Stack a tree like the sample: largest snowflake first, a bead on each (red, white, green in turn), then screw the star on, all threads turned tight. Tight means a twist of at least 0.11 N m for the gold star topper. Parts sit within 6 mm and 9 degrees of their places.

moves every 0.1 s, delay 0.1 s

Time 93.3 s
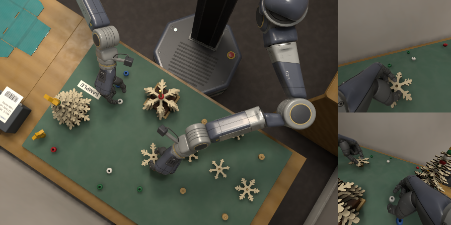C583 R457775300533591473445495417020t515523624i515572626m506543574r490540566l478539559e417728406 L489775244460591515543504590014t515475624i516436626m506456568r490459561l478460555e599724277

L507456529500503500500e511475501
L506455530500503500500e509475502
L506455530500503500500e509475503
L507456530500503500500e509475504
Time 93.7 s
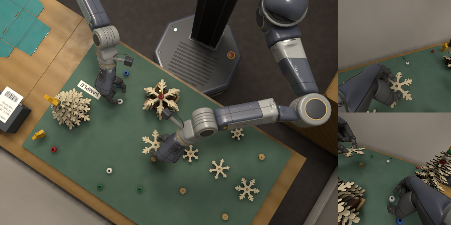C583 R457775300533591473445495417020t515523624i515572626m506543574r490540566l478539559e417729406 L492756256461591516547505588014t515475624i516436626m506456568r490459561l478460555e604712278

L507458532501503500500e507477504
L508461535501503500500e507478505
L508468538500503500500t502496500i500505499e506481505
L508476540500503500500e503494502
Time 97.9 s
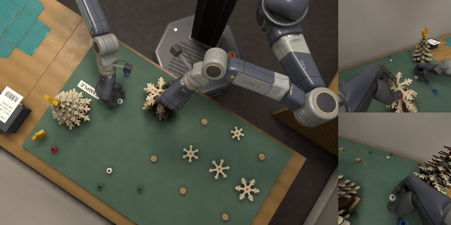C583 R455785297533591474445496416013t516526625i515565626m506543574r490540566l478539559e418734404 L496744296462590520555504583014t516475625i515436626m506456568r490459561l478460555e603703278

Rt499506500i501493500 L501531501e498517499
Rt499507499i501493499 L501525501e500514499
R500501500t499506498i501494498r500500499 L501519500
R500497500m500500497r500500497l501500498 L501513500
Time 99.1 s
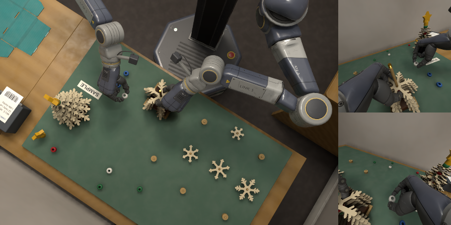C583 R464761299533591473445495417008t515529625i516560626m506544569r490541561l479540555e415722399 L497759297462590520555504584021t515479625i515432626m506456568r490459561l478460555e603713278

R525456504e500472480 L502488501i500498499m500500502e499498500
R524456504e502471480 L507482497m500500504r500500502l500500502e509489503
R524458505e504471480 L515481491m500500504r500500502e520485508
R525461505e505478477 L526482484500499500500r500500502e534489515
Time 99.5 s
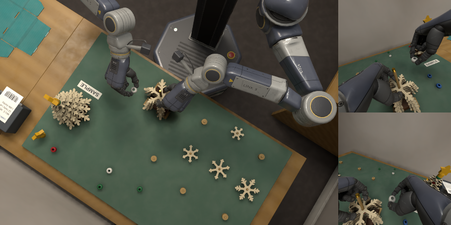C583 R474742300533591473445495417008t515529625i516560626m506544569r490541561l479540555e415709391 L499754296462591520555504584021t515478625i516428625m506456572r490460564l478460558e605710278

R525466504e506485474 L534484476500498500500t500498499i500502500l501501501e544493521
R526476504e507497470 L537494470500497500500t500495499i500503500m500500499r499500500e545501523
R526485504e508499470 L537504467500496500500t499499500i499501500m500500501r500500501l501501501e541508524
R522493504 L535510465501495500500t500497500i500502500m499500500r500500499l501500500e536510525
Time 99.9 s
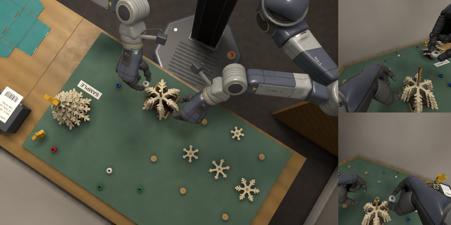C583 R485729302533591473445495417008t515529625i516560626m506544569r490541561l479540555e418702380 L513749284462591518552504586017t516475624i516430625m506456573r490460566l479461559e623707286

R518498504 L534512465501494500500t500502500i499500500m500500501r500500501
R513500503 L534513466500494500500
R507500502 L534513465500494499500e522508520
R503500502 L534513465500493499500e517505518
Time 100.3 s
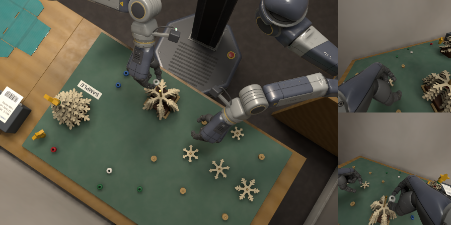C583 R492728303533591473445495417008t515529625i516560626m506544569r490541561l479540555e421700372 L528755268460590516544503590018t515476624i515430625m506457574r490460566l479461559e637713297

L534513466500493500500e514510517
R500500501t502506499 L534513466500494500500e510512514
L534512465500494499500e508509511
L534513465500494499500e504507507
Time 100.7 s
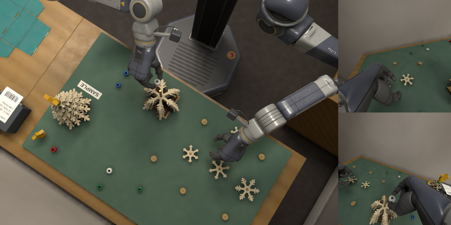C583 R493728303533591474445495417008t516529625i516560626m506544569r490541561l479540555e421699371 L543761252459590513535503594019t515477624i515430625m506457574r490460567l479461559e644717305

L534513466500494500500e503509506
L533512466500493500500e502509504
L533512466500493500500e500508501
L531511468500494500500r500500499
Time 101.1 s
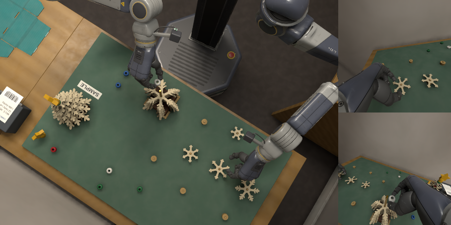C583 R493728303533591474445495417008t517529625i516560626m506544569r490541561l479540555e421699371 L558767235458590509526502597019t515477624i515430625m506457574r490460567l479461559e646721308

L529510471500495499500
L525509475500496499500
L521507479500496500500
L515505484500496500500l500500501e497503497
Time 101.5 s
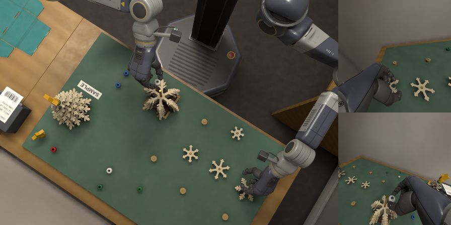C583 R493728303533591474445495417008t517529625i516560626m506544569r490541561l479540555e421699371 L570772222458591507519501598018t515477624i515430625m506457574r490460566l479461559e645725307

L511504489e497500496
L508502492
L506502494500498500500
L504500497
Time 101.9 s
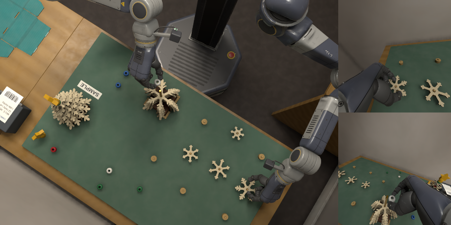C583 R493728303533591474445495417008t517529625i516560626m506544569r490541561l479540555e421699371 L574773217458590506516501599018t515477624i515430625m506457574r490460566l479461560e644726306

hold
hold
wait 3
R499500502 L498499502
hold
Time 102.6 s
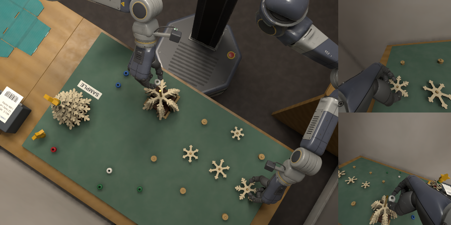C583 R493728303533591474445495417008t517529625i516560626m506544569r490541561l479540555e421699371 L575774216458590506515501599018t515477624i515430625m506457574r490460566l479461560e643726306

R499499502t500506498
hold
hold
hold
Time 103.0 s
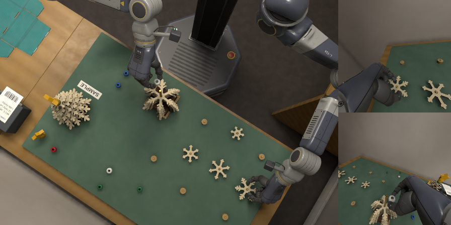C583 R493728303533591474445495417008t517529625i516560626m506544569r490541561l479540555e421699371 L575774216458590506515501599018t515477624i515430625m506457574r490460566l479461560e643726306

hold
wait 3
R501501498 L499503499
R503501495 L499508497
R504502493 L499513495
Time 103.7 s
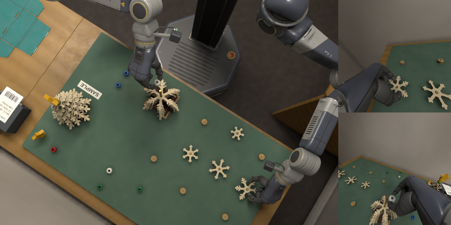C583 R493729302533591473445495417008t516529624i516560626m506544569r490541561l479540555e421699371 L574775216458590506515501599018t515477624i515430625m506457574r490460566l479461560e643727306

R504504492 L499514495
R504504493 L499512497
R502504496 L500510499
R501504498 L500507500
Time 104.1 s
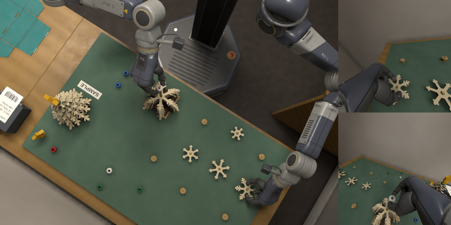C583 R495730298533591474445496417008t516529624i516560626m506544569r490541561l479540555e422699367 L574781214458590506515501599018t515477624i515430625m506457574r490460566l479461560e641730304

R500504500 L500503501
R499504500
R499504500 L499501501t499500500
R499503500 Li501499500
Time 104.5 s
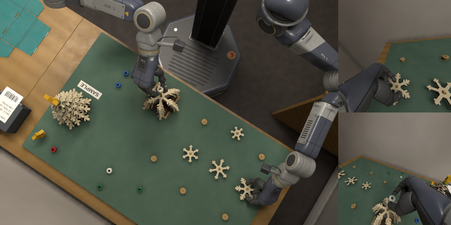C583 R495732297533591474445495417008t516529624i516560626m506544569r490541561l479540555e423700366 L574782213458590506515501599018t516477624i515430625m506457574r490460566l479461560e641732304

R499502500
R499502501 Lt498499501
R500502502 Lt499498500i500502500l500500499
Lt500497500i500503500m500500497r500499498l500500498
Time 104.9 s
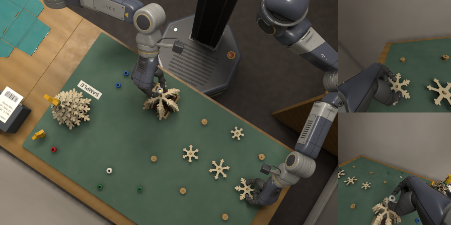C583 R495733297533591473445495417008t516529624i516560626m506544569r490541561l479540555e422701366 L574782213458590506515501599018t516477625i516431625m506456574r490460566l479461560e640732304

Lt500496499i500504500r500500497l500500497
Lt500501500i499498500m500500501r500500501l500500501
hold
R500501502 Lt500497500i500503500
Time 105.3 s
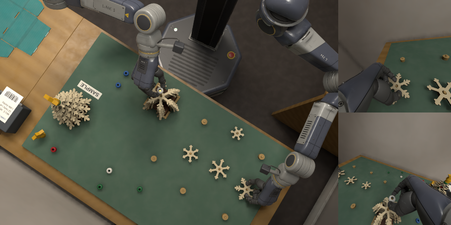C583 R495734297533591474445495417008t516529624i516560626m506544569r490541561l479540555e422701366 L574783213458590506515501599016t515475624i515432625m507457573r490460565l479461559e640732304

R499506501 L500499502t500496500i500504500
R499513501 Lt500495500
R499522501e498509501 L500501502t500495500i500504500
R500529502e499512500 L500502502i500505500
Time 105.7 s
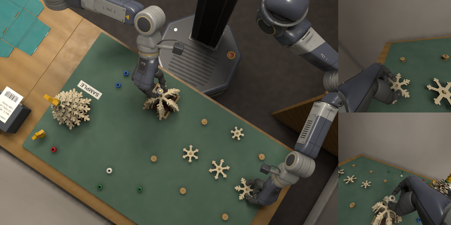C583 R495738297533591474445496417008t516529624i516560626m506544569r490541561l479540555e422703366 L574782214458590506515501599013t515473625i515433625m507457574r490460566l478461560e641732304

R500531502e498516500 L500503502t500495500i500501500
R500529501e498517500 L500503501t500494500
R500524501e500514499 L500504501
R500519501e499510500 L499504501t499493499
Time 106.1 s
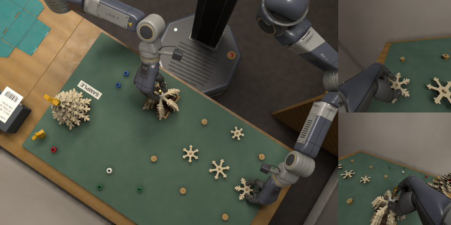C583 R495751297533591474445496416008t516529624i516561626m506544569r490541561l479540555e422709366 L574783214458590506515501599011t516471625i515433626m507456574r490460566l478461560e641732304

R500513501 Lt499495498i500505499m500500499l500500499
R499507501t500504499i501496499 Lt499494498i500507499m500500497r500500497l501500498
R500503501t500501500i500499500 L500502500l501500497
Rt500499500i500501500 L500501501i501506499m500500497r500500497
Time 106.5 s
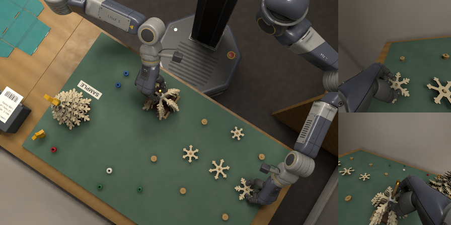C583 R495756297533591473445495417008t517529624i516561626m506544569r490541561l479540555e421713366 L574783214458590506515501599011t516470625i515433626m507456573r490460565l479461559e640732304

Rt500498500i499502500 L500500501m500500497r500500497l500500498
R501498502t500497500i499503500
R501493503t500496500i499504500
R499487503t500496500i500507500m500500502r500500502l500500502 L500499501t500493498m500500499r500499499l500499499
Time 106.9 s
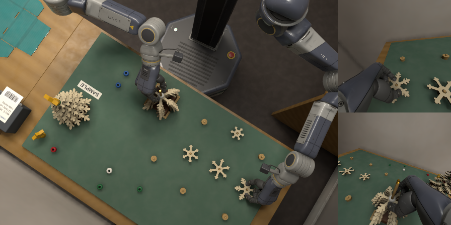C583 R495756298533591474445496417012t516527625i515564626m506544569r490541561l479540555e422713366 L574783214458590506515501599011t516471625i515433626m507456569r490460562l479461556e640732304

R493483505t499498500r500499503 L500495501e501494499
R485481510m500500502 L499489502
R475481518m500500502r500500502l500500502e485493540 L495479505
R466482525t500498500i500502500m500500502r500500502e484496556 L491471510499501500500
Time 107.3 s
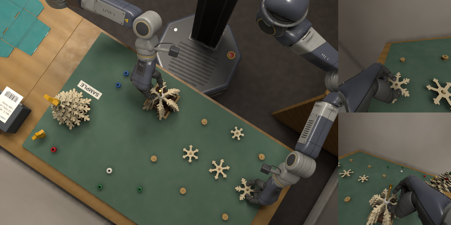C583 R491748300533591474445495417018t516524625i515570626m506544571r490540564l478540557e420710371 L574780214458590506515500599011t516470625i515433626m507456569r490459561l478460555e641730304

R462488531t500492500i500508500m500500502r500500502e487505567 L482471520500503500500
R461495533m500500502l500499501e494513572 L473474528500505500500
R464500532i500505499m500500502e501516572 L468475532500506500500
R467501530e508517569 L467476534500506500500
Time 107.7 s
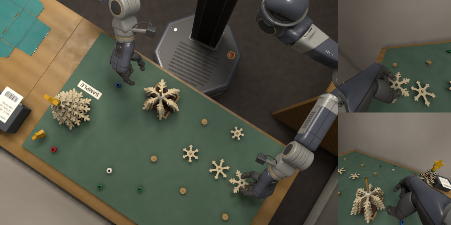C583 R474744314533591473445495417028t515517625i515577626m506544573r490540566l478539559e415711399 L565768223458591507520501598011t516470625i515433626m507456569r490459561l478460555e643723305

R471502526l501500500e513516559 L468476534500506500500
R475502522 L468475534500505500500
R480501517 L467475534500505500500
R485500514 L467476534501506500500e495482493
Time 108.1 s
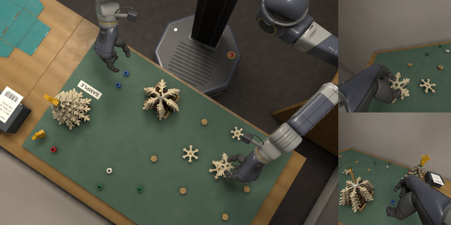C583 R463745325533591473445495417030t515516625i515577625m506544574r490540566l479539559e421718425 L551758239459591510528501596011t516470625i515433626m507456569r490459561l478460555e644716305

R490500510 L467476533501506500500e492482490
R494500506 L467475534500506501500e490481490
L468475534500506501500
L468476534500506500500
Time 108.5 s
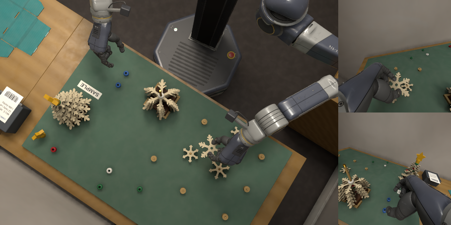C583 R459745328533591473445495417030t515516625i515578625m506544574r490540566l479539559e425722434 L537747254460591514536501593011t516470625i515433626m507456569r490459561l478460555e641707301

L467476534500506500500
R500500501 L467476534500506500500e479492481
L467477535501506500500e475502477
L467479535501506500500e471506475
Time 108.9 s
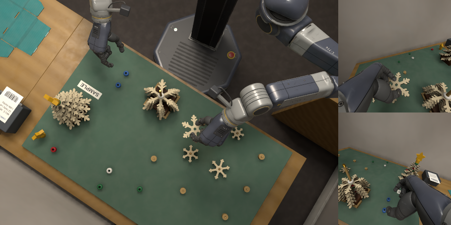C583 R458745328533591473445495417030t515516625i515578625m506544574r490540566l479539559e425722434 L522737269462591518544501590011t516470624i515433626m507456569r490459561l478460555e633701295

L468484534500505501500e466510475
L469488532500505501500e466502479
L473493529500505500500
L477496525500504500500
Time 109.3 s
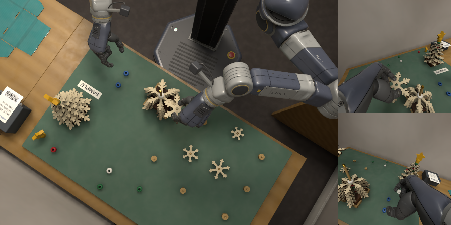C583 R458745328533591473445495417030t515516625i515578625m506544574r490540566l479539559e425722434 L508730283463591521551501586011t516470624i515433626m507456569r490459561l478460555e619703285

L482499521500503500500
L486500516500502500500
L491500510
L496500506500501501500
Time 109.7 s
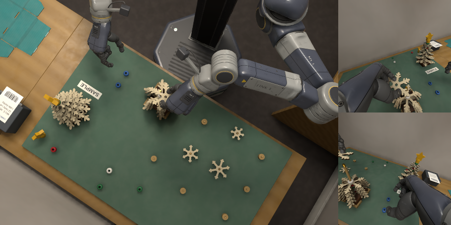C583 R458745328533591473445495417030t515516625i515578625m506544574r490540566l479539559e425722434 L501730292464591522555501584011t516470624i515433626m507456569r490459561l478460555e609700281

L499500503
hold
L501499501
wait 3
L502500500
R502499500 L503500500
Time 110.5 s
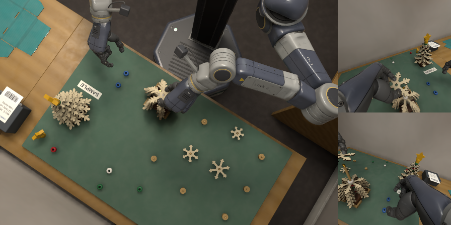C583 R458745328533591473445495417030t515516625i515578625m506544574r490540566l479539559e425722434 L500730293464590523555501583011t516470624i515433626m507456569r490459561l478460555e607700280

hold
hold
hold
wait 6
L500500500 B500499501
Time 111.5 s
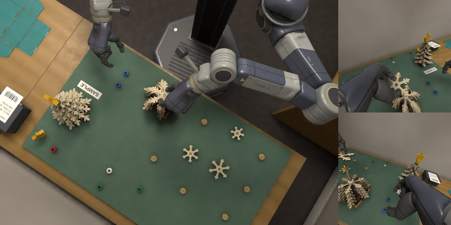C583 R459745328533591473445495417030t515516625i515578625m506544574r490540566l479539559e425722433 L500730293464590523555501583011t516470624i515433626m507456569r490459561l478460555e608700280

L500500500500501500500 B499498503
L499499501 B499498505
L498499501500501500500 B499497507
L498499500500502500500 B498496508
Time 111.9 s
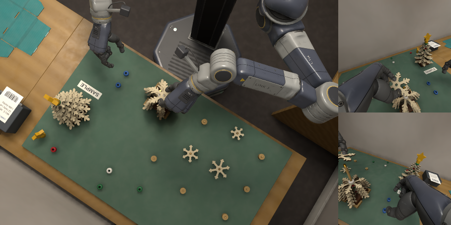C583 R459745328533591474446495416030t515516625i515578625m506544574r490540566l479539559e424722433 L500730293464591523555501583011t516470624i515433626m507456569r490459561l478460555e608700281

L498500499500502500500 B498495510
L497500500500502500500 B498494511
L496500500500503500500 B497493513
L495499500500503500500 B497493514
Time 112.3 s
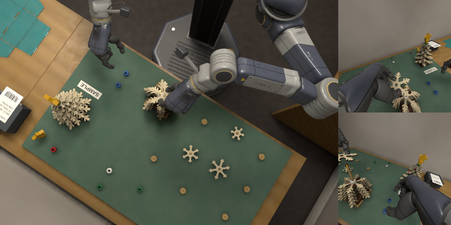C583 R459745327534591475449495414030t515516625i515578625m506544574r490540566l479539559e421722431 L500730292464591523555501583011t516470624i515433626m507456569r490459561l478460555e609701284

L496499500500503500500e497499499 B497492515
L496499499500503500500 B497491517
L495500498500503500500 B496491518
L494500499499504500500 B496491519
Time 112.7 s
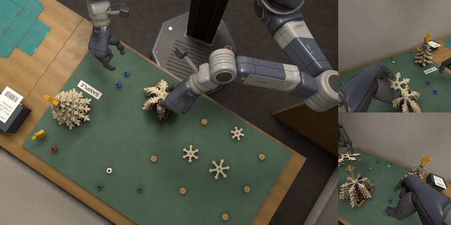C583 R460745325535591476453495412030t515516625i515578625m506544574r490540566l479539559e417721428 L500730293464591523555500583011t516470624i515433626m507456569r490459561l478460555e609701289

L494499499499504501500 B496490520
L494499499500504501500 B496489521
L493499499500505500500 B496489522
L493499499500505500500 B496489522
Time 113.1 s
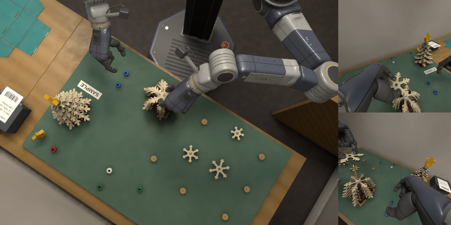C583 R461745324537591479459495409030t515516625i515578625m506544574r490540566l479539559e412721423 L500730293464591523555501583011t516470624i515433626m507456569r490459561l478460555e610703296

L493500499500504500500 B495488523
L494500498500504500500 B495488523
L493499499500505500500 B495488524
L493499499500505500500 B496488524
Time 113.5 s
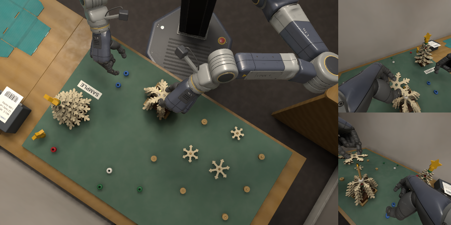C583 R462745322538591481465495406030t515516625i515578625m506544574r490540566l479539559e406721418 L500730293464591523555501583011t516470624i515433626m507456569r490459561l478460555e610704303

L493499499500505500500 B496487524
L492499498500505501500 B495487524
L492499498500504501500 B495488524
L493499500499504500500 B495488523
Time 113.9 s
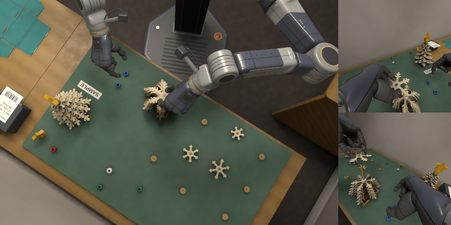C583 R463745320539591484472495404030t515516625i515578625m506544574r490540566l479539559e400721412 L500730292464590523556501583011t516470624i515433626m507456569r490459561l478460555e609706310

L494499499499505500500 B496488523
L494500498500505500500e494500497 B496489523
L493500498500504500500 B496489522
L494500499500504500500 B495489521
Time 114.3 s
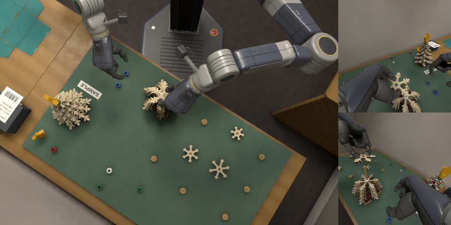C583 R465745318540591487479495402030t515516625i515578625m506544574r490540566l479539559e396721405 L500730292464591523556501583011t516470624i515433626m507456569r490459561l478460555e608707317

L494499500500504500500 B496489520
L494499501500504500500 B496490519
L495500499500503500500 B496491519
L496500498500503500500 B497492518
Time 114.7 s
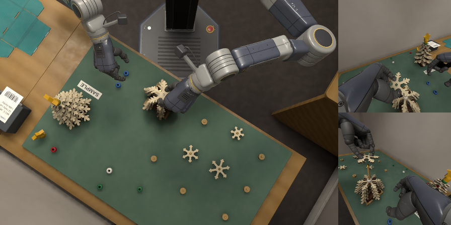C583 R466745317541591490485495401030t515516625i515578625m506544574r490540566l479539559e391721399 L500730293465591523556501583011t516470624i515433626m507456569r490459561l478460555e606707323

L497499499500503501500 B497492516
L496499500500503501500 B497492514
L496499500500503500500 B497493513
L496499501 B498494512
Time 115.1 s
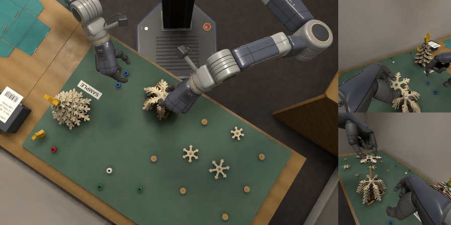C583 R467745316541591492490495401030t515516625i515578625m506544574r490540566l479539559e389721394 L500730293464590523555501583011t516470624i515433626m507456569r490459561l478460555e604709328

L498499500499502500500 B498495511
L499499499499502500500 B498495509
L499499500 B498496507
L499499501500501500500 B499497505
